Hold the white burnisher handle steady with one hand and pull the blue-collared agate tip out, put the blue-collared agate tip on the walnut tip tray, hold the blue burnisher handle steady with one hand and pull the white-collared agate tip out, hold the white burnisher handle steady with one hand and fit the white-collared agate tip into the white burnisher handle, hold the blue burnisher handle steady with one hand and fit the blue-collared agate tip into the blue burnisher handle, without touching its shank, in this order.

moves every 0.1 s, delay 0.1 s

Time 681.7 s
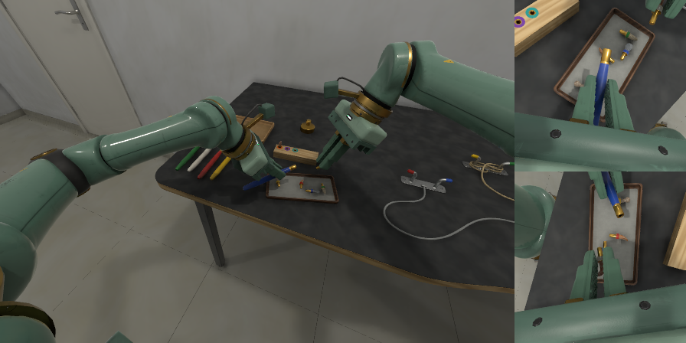C544 R537579335459591494486500599009e580531268 L514589340562576520534497406012e411566315

L485503515496483506500
L485503515496484506500
L485503515496484506500
L485503515497484506500
L485503514497484506500
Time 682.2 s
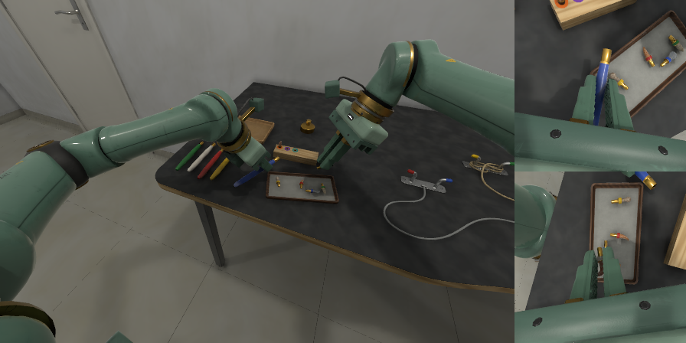C544 R537579335459591494486500599009e580531268 L505591349545584530562495421012e412563317

L484503514496483506500
L484503514496483506500
L484503514496484506500
L485505514497484506500
L486508513497485506500
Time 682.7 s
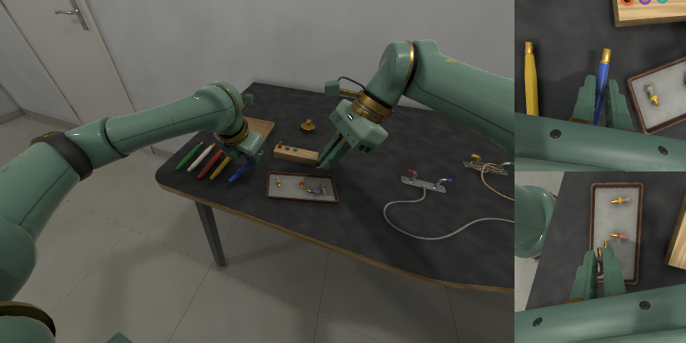C544 R537579335459591494486500599009e580531268 L497594357525590535583498445012e415560319

L490514508498490504500
L495519503499495502500
L498515500
L500508499
L500502499
